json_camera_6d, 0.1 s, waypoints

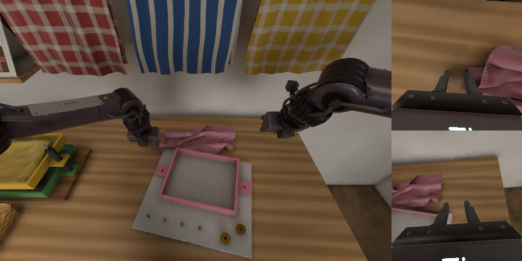R 248 -3 577, 0 23 97, 100 0 0, 36. L -199 55 737, -5 42 91, 100 4 4, 35. Base. Head 0 47. Camera 595, 0 -68 -73
{"right": {"position": [0.248, -0.003, 0.577], "rotation": [-0.005, -0.974, 0.226, 1.000, -0.005, 0.001], "gripper": 0.036}, "left": {"position": [-0.199, 0.055, 0.737], "rotation": [0.015, -0.908, 0.419, 0.999, 0.035, 0.040], "gripper": 0.035}, "base": [0.000, 0.000, 0.000], "head": [-0.001, 0.820]}

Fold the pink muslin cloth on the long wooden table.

{"right": {"position": [0.249, -0.002, 0.577], "rotation": [-0.006, -0.974, 0.228, 1.000, -0.006, 0.000], "gripper": 0.036}, "left": {"position": [-0.201, 0.055, 0.738], "rotation": [0.018, -0.909, 0.417, 0.998, 0.039, 0.040], "gripper": 0.035}, "base": [0.000, 0.000, 0.000], "head": [0.003, 0.826]}
